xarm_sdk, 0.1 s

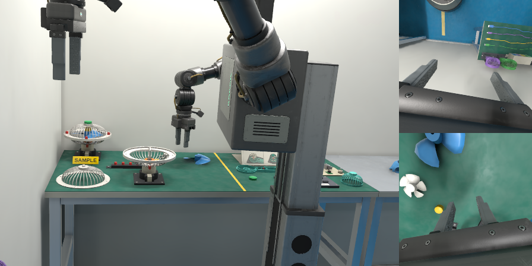R 231 -575 914, 0 0 -100, -63 77 0, 44. L 497 392 1292, 0 0 -100, 0 100 0, 110. Base. Camera 300 1204 1368, -8 -97 -22, -100 6 7
right.set_servo_cartesian([231.2, -574.8, 913.9, 179.8, 0.2, -140.8])
right.set_gripper_position(337)
left.set_servo_cartesian([497.1, 392.3, 1292.4, -179.9, -0.1, -180.0])
left.set_gripper_position(850)
base.move(0.0, 0.0, 0.0)

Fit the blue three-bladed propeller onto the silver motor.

right.set_servo_cartesian([192.3, -629.5, 893.7, 180.2, 0.1, -140.7])
left.set_servo_cartesian([497.4, 391.9, 1292.5, -180.0, 0.0, -180.0])
